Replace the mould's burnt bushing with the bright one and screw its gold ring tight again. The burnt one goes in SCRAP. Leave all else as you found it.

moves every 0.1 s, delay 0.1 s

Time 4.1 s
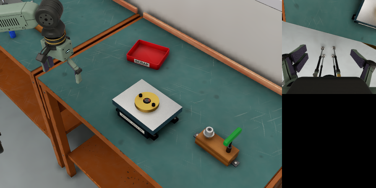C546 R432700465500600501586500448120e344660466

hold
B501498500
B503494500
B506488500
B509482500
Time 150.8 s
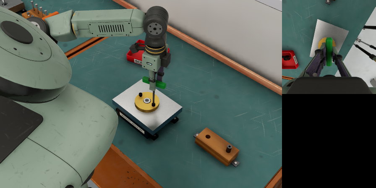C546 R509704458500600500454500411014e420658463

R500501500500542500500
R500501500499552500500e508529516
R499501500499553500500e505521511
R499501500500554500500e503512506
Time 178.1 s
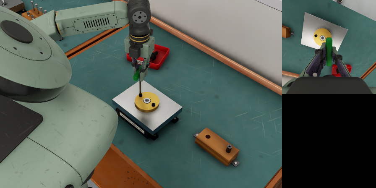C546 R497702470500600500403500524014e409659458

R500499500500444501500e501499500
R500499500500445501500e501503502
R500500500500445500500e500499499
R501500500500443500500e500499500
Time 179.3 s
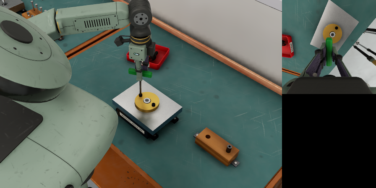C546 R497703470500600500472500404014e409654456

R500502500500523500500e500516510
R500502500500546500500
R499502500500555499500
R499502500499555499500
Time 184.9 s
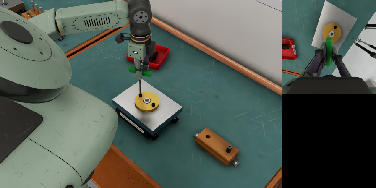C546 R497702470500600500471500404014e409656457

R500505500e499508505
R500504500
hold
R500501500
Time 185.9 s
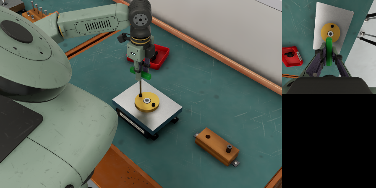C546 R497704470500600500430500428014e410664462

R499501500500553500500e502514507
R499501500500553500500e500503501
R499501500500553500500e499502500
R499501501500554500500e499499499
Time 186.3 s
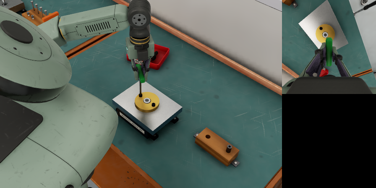C546 R497704469501600500400501498014e410668464

R499501501500553500500e500500500
R499502501500552500500e500500500
R499502500500553500500e500498499
R499502501500553501500e501499500
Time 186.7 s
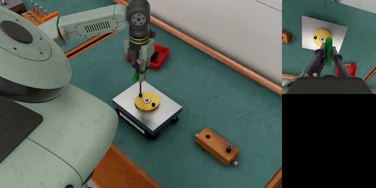C546 R497704470501600500428501569014e410668463

R500502501501553501500e500497499
R499502501500552500500e501501501
R499502501500552500500e500500500
R500502501500554500500e500498499
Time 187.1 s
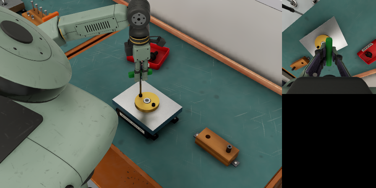C546 R497704470501600499497501600014e410668464

R500502501501554500500e501502501
R500502501501553500500e501499500
R500502501501553500500e501499500
R500502501501553500500e501499500
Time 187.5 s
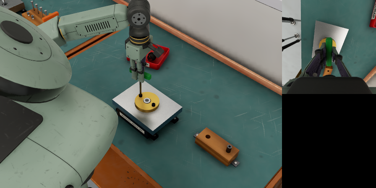C546 R497704470501600499569500572014e410668463

R500502501501552500500e501498499
R500502501500551500500e501500500
R500502501500542500500e501501501
R500502501501530500500e500495498
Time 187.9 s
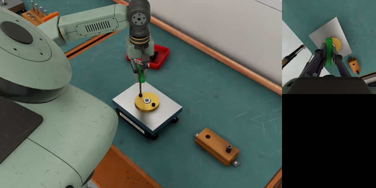C546 R497704470500600499599500511014e410668464

R500502501501525500500
R500502501501524500500e501504502
R500502501500524500500e501503502
R500502501500524500500e499496498
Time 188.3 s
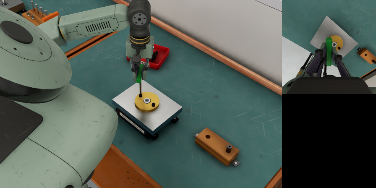C546 R497704470500600500597500478014e410668464

R500502501500525500500
R500502501500524500500e502506503
R500502501500519500500
R500502500501513500500
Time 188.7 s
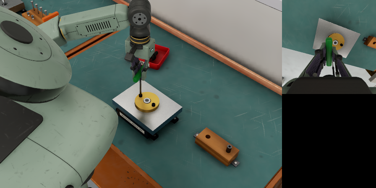C546 R497704470500600499587500450015e411668464

R500502500501511500500e500500500
R500502501500511500500e499496498
R500502501500511500500e499495497
R500502501500511500500e499496498
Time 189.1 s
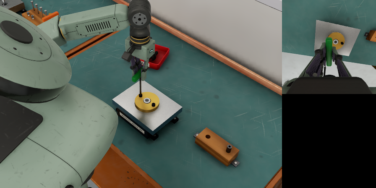C546 R497704470500600500581500441015e410667463

R500502501500511500500
R500502500500511500500
R500502500501511500500
R500502501500511500500
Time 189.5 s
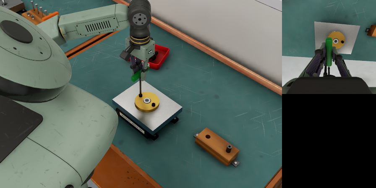C546 R497704470500600500574500432015e410667463

R500502501500512500500
R500502501500512500500
R500502500500512500500
R500502500500512500500
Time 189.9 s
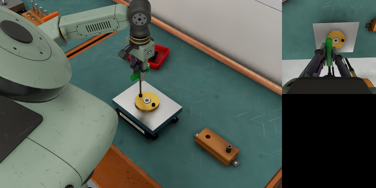C546 R497704470500600500566500425015e411669464

R500502500500512500500
R500502501500512500500
R500502501500512500500
R500502501500512500500
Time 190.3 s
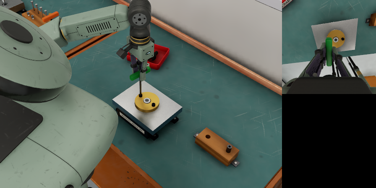C546 R497704470500600500557500418015e411670465

R500502500500512500500
R500500500500500500500
hold
R500500501500499500500
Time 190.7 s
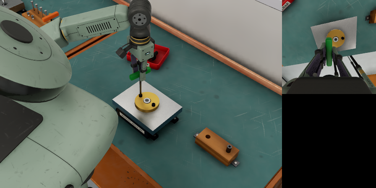C546 R497704470500600500555500416015e411671465

hold
hold
R500500500500494500500
R500499501500489500500
R500493500500491500500
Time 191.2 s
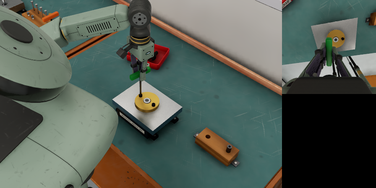C546 R497704470500600500560500420015e411670465

R501486499
R506484495
R513486491
R523492484501499500500
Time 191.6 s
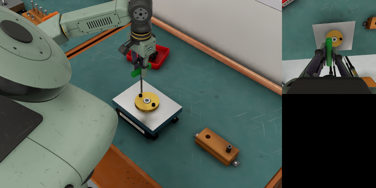C546 R500698468500600500564500423015e414666465

R533497476e528484505
R539500471500499500500e535483505
R543500469e540483504
R544500468499499500500
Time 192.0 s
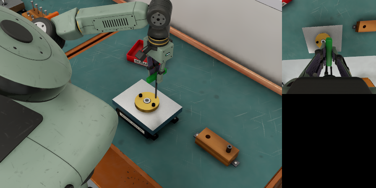C546 R515697457500600500565500424015e429659467

R544499468500498500500e548494506
R545500467500498499500e552502507
R545501468
R544500469500499499500e552501500
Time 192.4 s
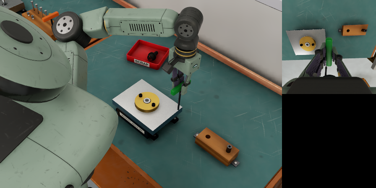C546 R534697443499600500567500426015e451657468

R544499468500498499500e555505498
R543500468e553502492
R543501469500499500500
R544500467500499499500
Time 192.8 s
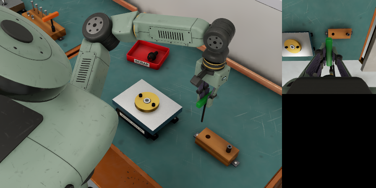C546 R553697429499600500569501427015e474657465

R542500469500498499500
R536504474
R528509481
R517516489
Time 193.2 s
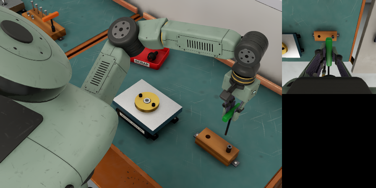C546 R569699418499600500570501428015e490657458

R508522495
R502522499
R500518500
R500509500
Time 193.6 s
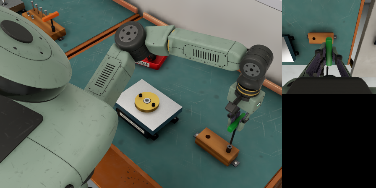C546 R571708417500600500570500428015e492660459

hold
hold
R499501500500499500500
R499502500
R500504500
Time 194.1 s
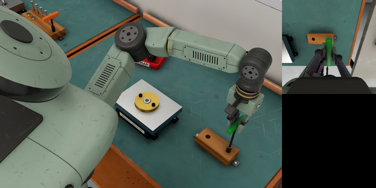C546 R571709417500600500570500429015e492661459

R500505500
R500504500
hold
hold
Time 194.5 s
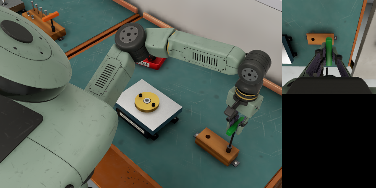C546 R571711417500600500570500429015e492662459

R500508500
R500516500
R500522500
R500523500
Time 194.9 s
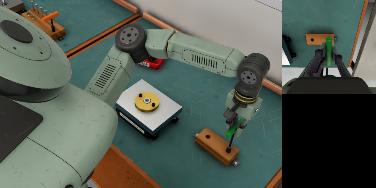C546 R571715417500600500570500429015e492664460

R500522500
R500517501e499504502
R500509500
hold
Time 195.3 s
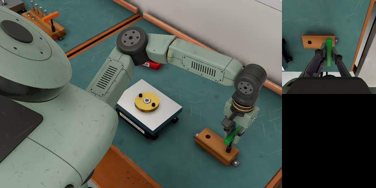C546 R571723417500600500570500429015e492667461

hold
R500500500500500500513
hold
hold
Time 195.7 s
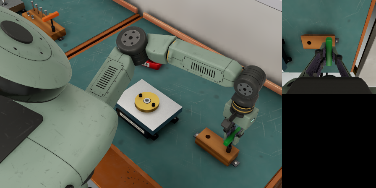C546 R571724417500600500570500429016e492667461

hold
hold
hold
R500499500500500500506
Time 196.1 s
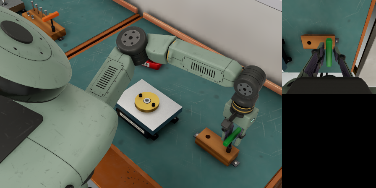C546 R571724417500600500570500429028e492667461

R500492500
R500482500500500500514
R499471500
R498462498500500500520
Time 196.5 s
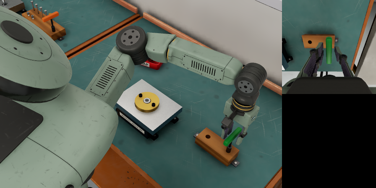C546 R571718417500600500570500429040e492664460

R493460492e501494497
R486459486500500500514e500494497
R481465481
R479471479500500500510
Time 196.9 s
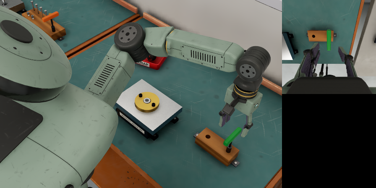C546 R567701413500600500571500429063e491659459

R483480483
R489488490
R494494495500500501500
hold
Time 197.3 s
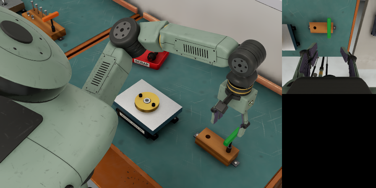C546 R560694406501600500571500429070e489655457

hold
hold
hold
hold
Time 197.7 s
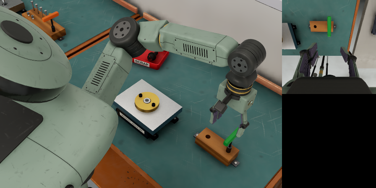C546 R560694406500600500570500429070e489655457

hold
hold
hold
hold
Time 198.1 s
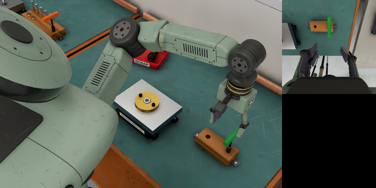C546 R560694406500600500570500429070e489655457

hold
hold
hold
hold
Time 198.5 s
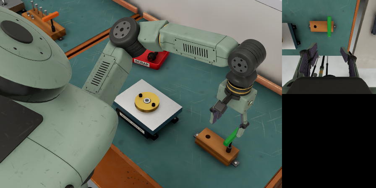C546 R560694406500600500570500429070e489655457

done
